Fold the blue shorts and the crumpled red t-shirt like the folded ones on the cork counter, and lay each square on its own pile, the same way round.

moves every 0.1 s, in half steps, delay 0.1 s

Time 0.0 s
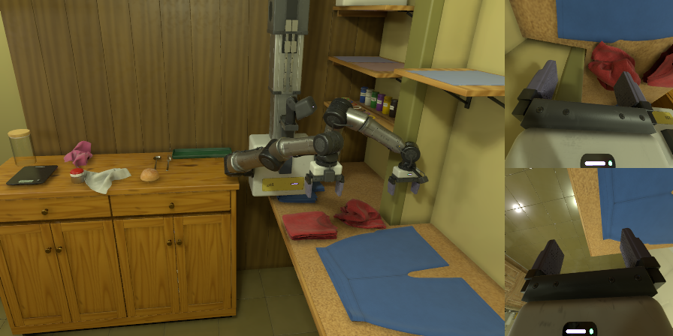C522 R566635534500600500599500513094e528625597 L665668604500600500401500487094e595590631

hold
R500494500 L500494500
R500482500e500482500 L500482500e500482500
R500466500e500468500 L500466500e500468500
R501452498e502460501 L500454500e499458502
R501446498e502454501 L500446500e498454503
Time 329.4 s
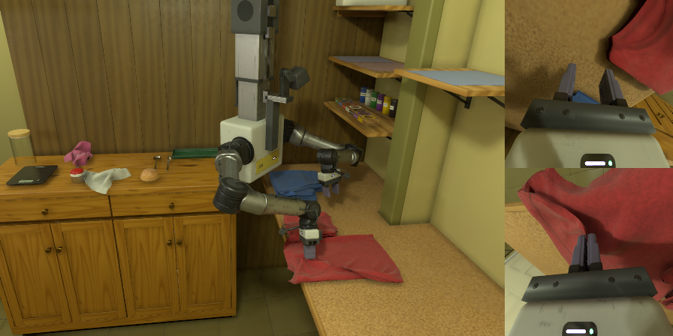C522 R561709544505592461489539591002e487638535 L599687636518598489413510452041e636664705

R498508516
R499506512497500500500
R499504509497500500500
R499504504497500500500
hold
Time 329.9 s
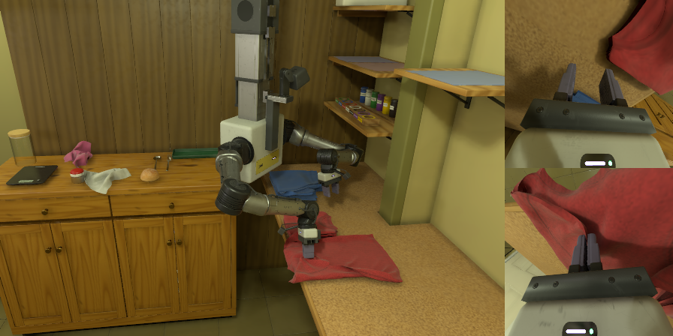C522 R561711548505591459489542590002e489639535 L599687636518598489413510452041e636664705

R500500500
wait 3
R500498500500500500510
R500498503500500500515
R500496503
R500496503500500500523
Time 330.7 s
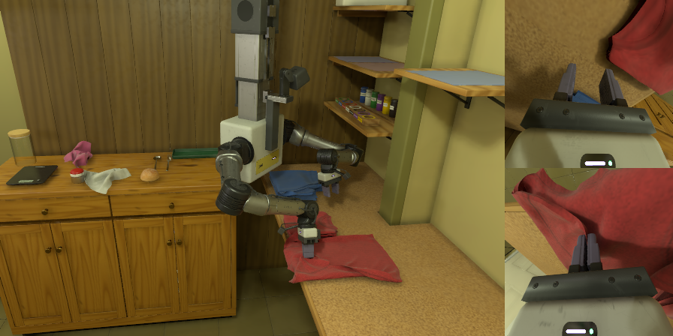C522 R561711548505591458488542590007e489639535 L599687636518598489413510452041e636664705

R499494504
R499494504500500500508
R500492507506500499500
R499488512512500501503
R497484518515500503500
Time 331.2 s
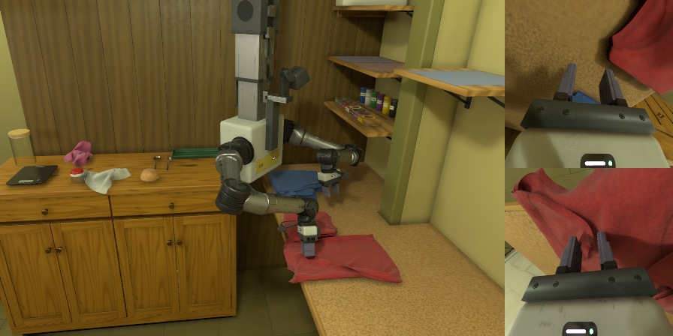C522 R561709550505592461489539591031e489639535 L599687636518598489413510452041e636664705

R499480522516500502503
R500478524516500502500
R500480524516500502505
R500478527515500503500e504484501
R502476531513500502505
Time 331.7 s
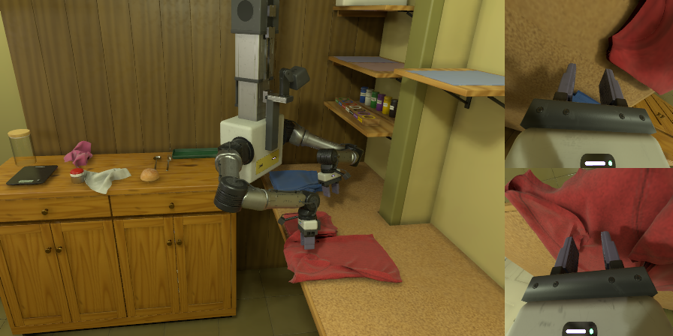C522 R561703556503597475488525596039e487637535 L599687636518598489413510452041e636664705

R506474536513500502500
R507474542513500502505
R510470544514500501500
R511470543514500501505
R511474540513500502500
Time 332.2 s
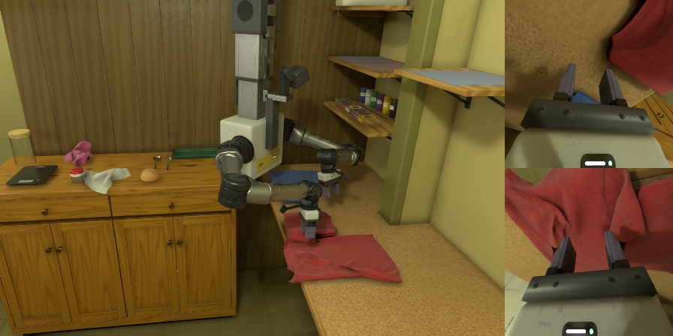C522 R562696567502599487487513598053e490634535 L599687636518598489413510452041e636664706

R510478537513500502506
R508482530515500503500
R506484522513500502500
R503492512507500500500
R499498504503500500500
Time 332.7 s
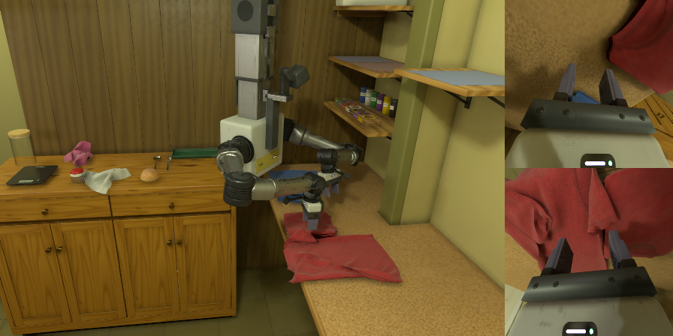C522 R565690575500600499487501599060e494632536 L599687636518598489413510452041e636664705

hold
R500500500
R500500500500502500497
R500504503500516500500
R500508507500530500500e504498501
R500510510500534500500e509498501
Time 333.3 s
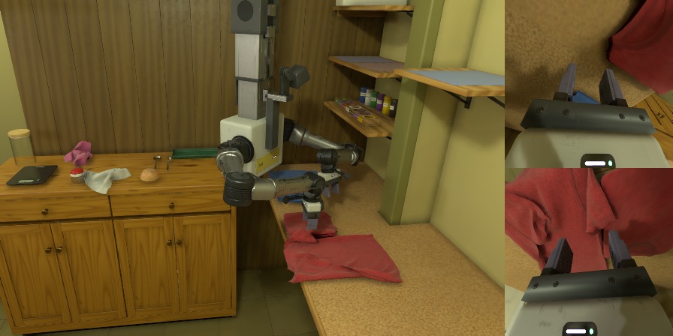C522 R564691576500600500492500600060e494632536 L599687636518598489413510452041e636664705

R499510512500536500500e503502500
R499510512500536500497e503504500
R498512513500536500496e509508501
R498512513500536500500e506502499
R497516515502536501500
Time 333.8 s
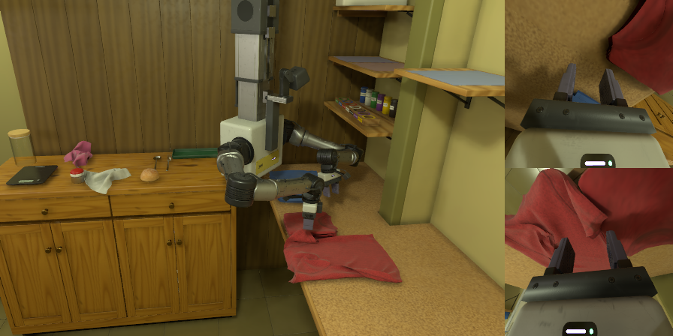C522 R564693579500600500526500597053e496633536 L598687636518598489413510452041e636664705

R497516515500536500500
R498514516500536500496
R499514514500536500500
R499512512500536500500
R499510512500536500500
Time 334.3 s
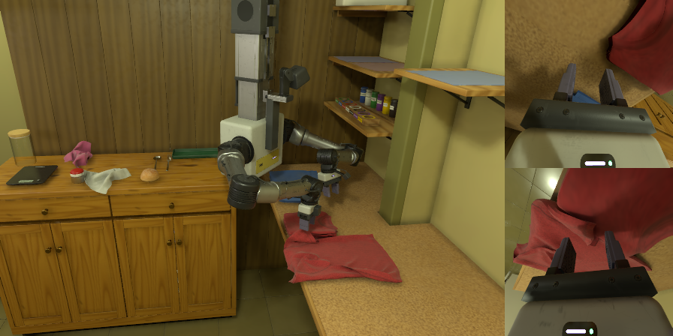C522 R564698583500600500557500582049e498635536 L599687636518598489413510452041e636664705

R499510512501536498497
R499508509501536498500
R499504504500532500500
R499502502500520500500
hold
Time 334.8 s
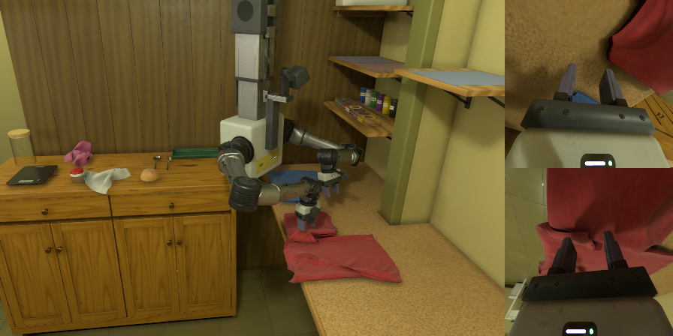C522 R563700585500600500581500559046e500637536 L599687636518598489413510452041e636664705

hold
hold
R502502501499500502500
R502506501
R502510501499500502500
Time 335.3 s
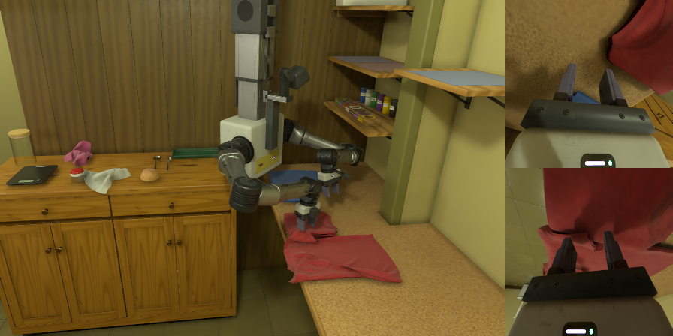C522 R563700585500600500583500556046e500638537 L599687636518598489413510452041e636664705

R502510501499500502500
R503510502498500503500e514498501
R503508502e513496502
R503506502499500502500
R500506500499500502500
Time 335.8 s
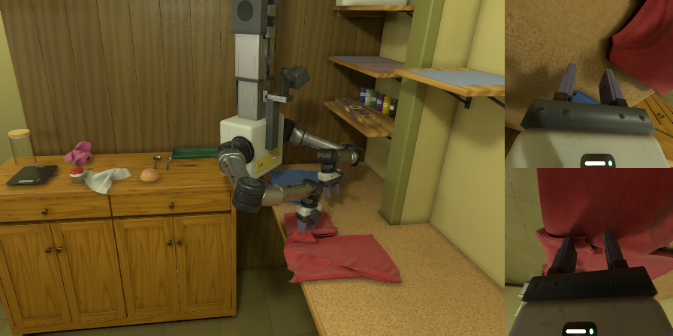C522 R564703586498600498583503556046e502638537 L599687636518598489413510452041e636664705

R500504500
hold
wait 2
R500502500
R500506500
R500506500
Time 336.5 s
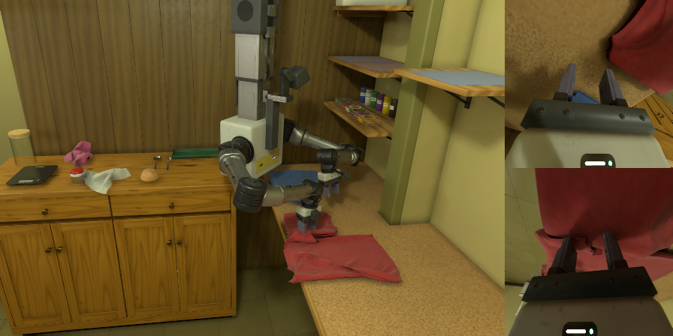C522 R564704586497600498583504556046e503638537 L599687636518598489413510452041e636664705

R500504500
hold
R500502500500500500495
R498502499
R495502497500500500490
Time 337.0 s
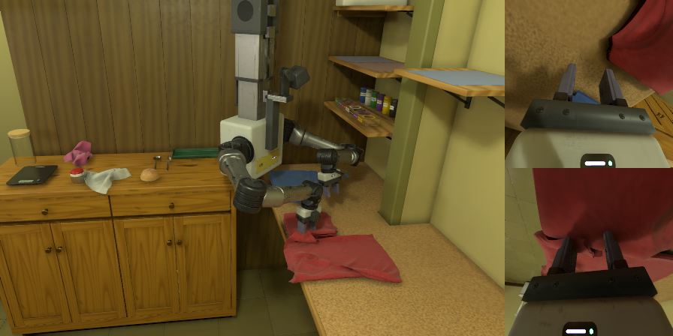C522 R564705586497600498583504556046e503639537 L599687636518598489413510452041e636664705

R495500497
R495500497500500500494
R495502497499500502500
R495502497499500502495
R495500497
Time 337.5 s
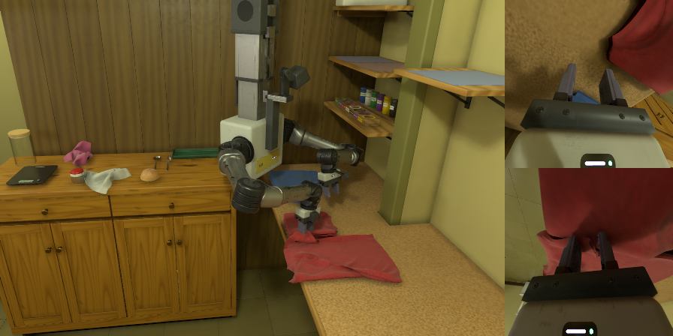C522 R563705585496600497583505556026e502639537 L599687636518598489413510452041e636664705

R494502498499500502495
R494502498
R497500498499500502495
R495502497
R495502497498500503492
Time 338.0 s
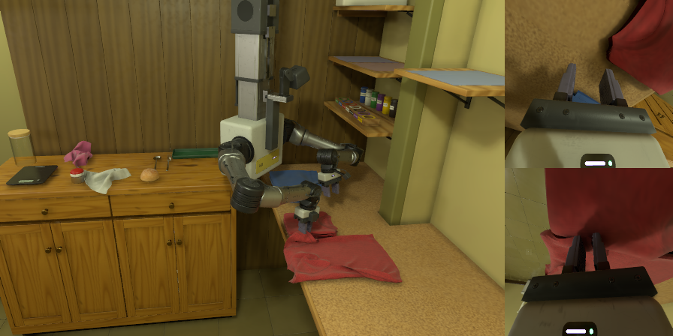C522 R561704584495600496583506556015e501639537 L599687636518598489413510452041e636664705

R494500495495498506500
R494500495494498508500
hold
hold
hold
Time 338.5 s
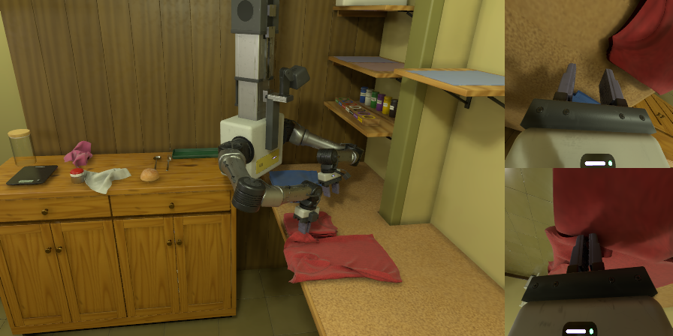C522 R560704583491599493582512556006e503638537 L599687636518598489413510452041e636664705

R499500502502502501495
hold
R500500500500500500500
hold
hold
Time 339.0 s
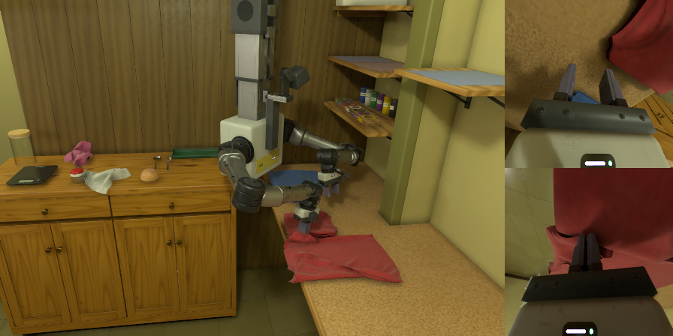C522 R560704583490599493582512556002e502638537 L599687636518598489413510452041e636664705

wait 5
R498500499500498500500
R500496497500496500500
R498490496500494500500
R497484493503494500500
R496480492503492500500
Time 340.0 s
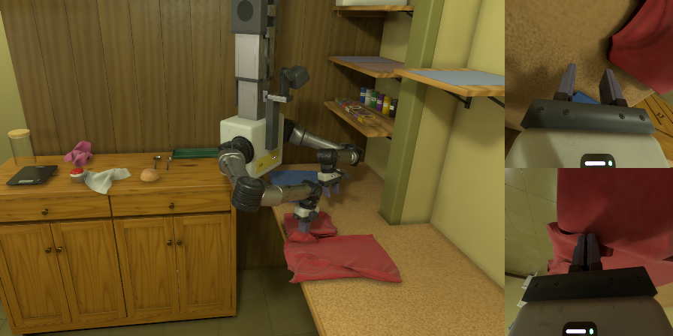C522 R560703582490599493580512559002e502637537 L599687636518598489413510452041e636664705

R496478492500492500500
R496480492500494500500
R497484493501494498500
R498490496501494498500
hold
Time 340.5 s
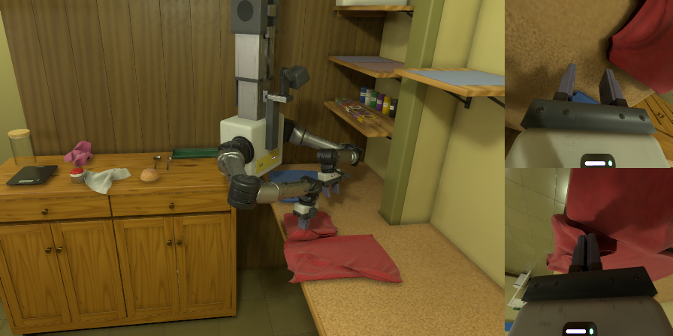C522 R559698580492599494576510564002e498635536 L599687636518598489413510452041e636664705

R500498500
hold
hold
hold
R501492496500486500500
R500484490501472498500
